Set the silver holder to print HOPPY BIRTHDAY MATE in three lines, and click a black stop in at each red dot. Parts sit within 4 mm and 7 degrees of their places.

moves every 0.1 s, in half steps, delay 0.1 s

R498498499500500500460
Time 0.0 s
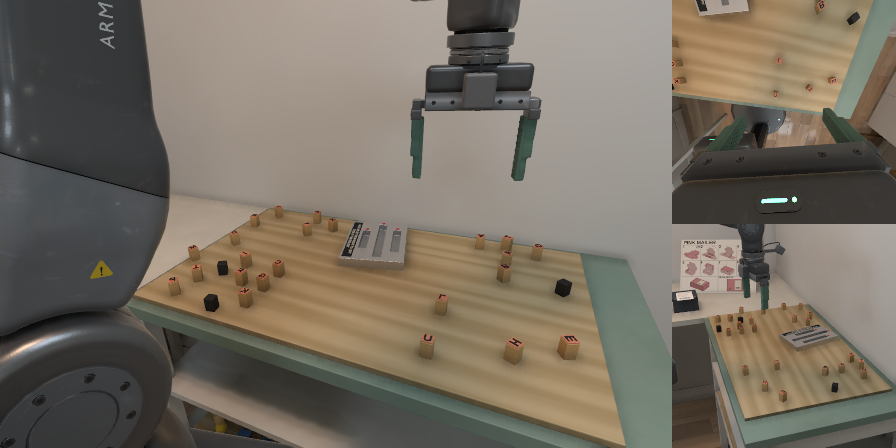C525 R540545369500600500598500480110e470449320

R499500498500502500460
R505500496500506500460
R517510493500516500460
R527526485502528499460
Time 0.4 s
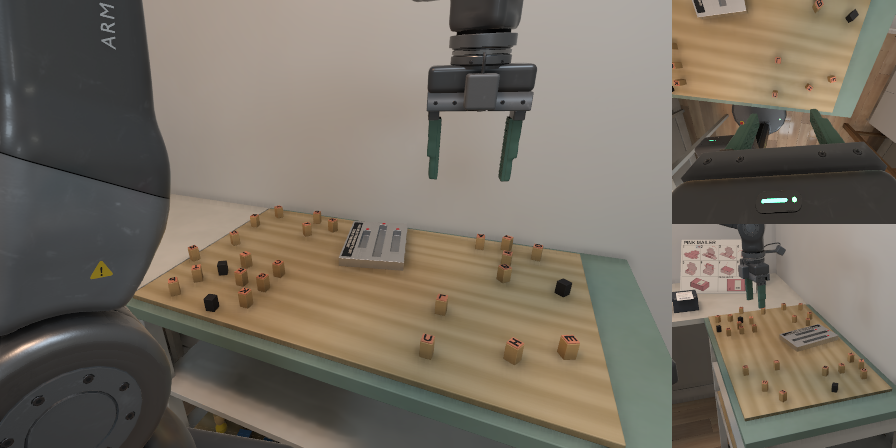C525 R541545368500600500597500477063e471450320

R538554480500538500470
R545582478500544500500
R547612477500548500500
R545634476499546498500
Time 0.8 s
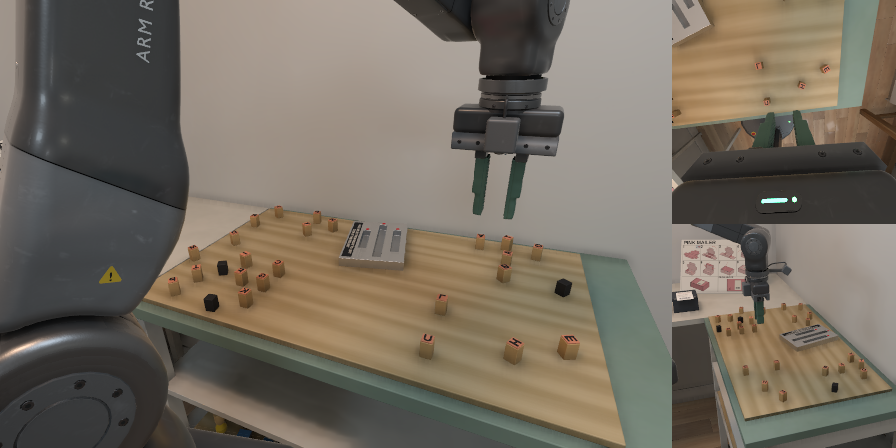C525 R550559364500600500586501450025e479452324

R542640479499542498500
R536638481500536500500
R527616485500528500500
R517588488501520498500
